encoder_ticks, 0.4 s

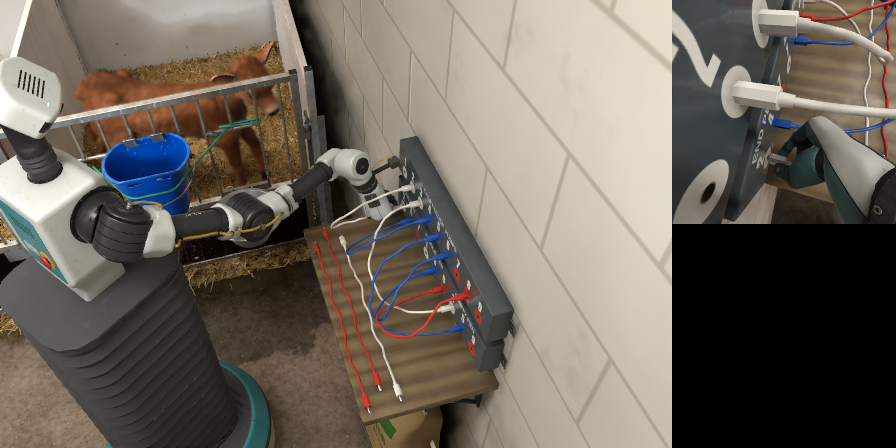R joints 52 7 38 -17 -74 148, 674 -382 82, 71 1 -70, -55 -62 -57, 2, tips 14 36 124, 15 59 127, 7 45 63, -10 43 56, -22 42 51. Torso joints 427. Base. Camera -338 -1050 1350, 50 45 -74, 62 -79 -5
2644,2122,2475,1858,1206,3733,2,14,36,124,15,59,127,7,45,63,-10,43,56,-22,42,51,427,0,0,2048

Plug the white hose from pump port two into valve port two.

2570,2107,2582,1813,1209,3768,11,14,28,124,15,66,126,7,45,65,-10,42,58,-21,41,51,427,0,0,2048
